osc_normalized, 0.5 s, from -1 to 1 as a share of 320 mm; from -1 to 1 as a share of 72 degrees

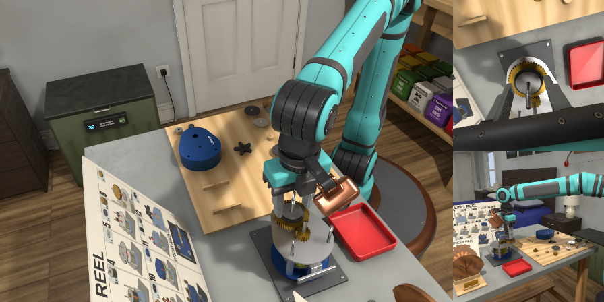R 504 333 975, -1 0 -100, -100 0 1, 51. Camera 750 708 1510, -22 -71 -66, -94 33 -4

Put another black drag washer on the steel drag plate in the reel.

[-0.093, -0.215, 0.150, -0.002, 0.001, 0.000, -0.24]
